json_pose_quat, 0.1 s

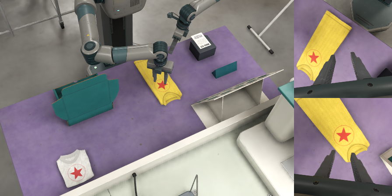R 664 -59 131, -1 7 -100, 70 72 4, 46. L 494 104 129, 0 -28 -96, -70 69 -20, 46. Base. Camera 1621 -663 1669, -48 26 -84, 45 89 2
{"right": {"position": [0.664, -0.059, 0.131], "rotation": [0.020, -0.376, -0.926, -0.032], "gripper": 0.046}, "left": {"position": [0.494, 0.104, 0.129], "rotation": [0.055, 0.371, -0.918, 0.130], "gripper": 0.046}, "base": [0.000, 0.000, 0.000]}

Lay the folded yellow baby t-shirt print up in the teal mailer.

{"right": {"position": [0.648, -0.089, 0.130], "rotation": [0.037, -0.458, -0.886, -0.057]}, "left": {"position": [0.514, 0.100, 0.128], "rotation": [0.068, 0.453, -0.880, 0.126]}}
